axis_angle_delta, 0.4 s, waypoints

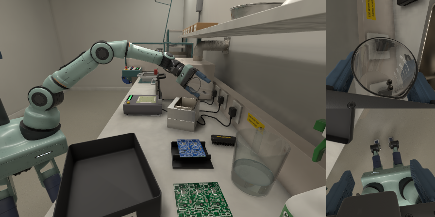R 297 7 350, 0 0 -100, 0 -100 0, 94. L 414 696 174, 85 18 -50, -47 -16 -87, 74. Camera 800 53 375, -65 65 -39, 71 71 0

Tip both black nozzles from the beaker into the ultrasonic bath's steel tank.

right position: 0.0 0.0 0.0
left position: 0.3 -0.7 0.3; rotation: 0.85 0.18 -0.50 17.1; gripper: 6.4
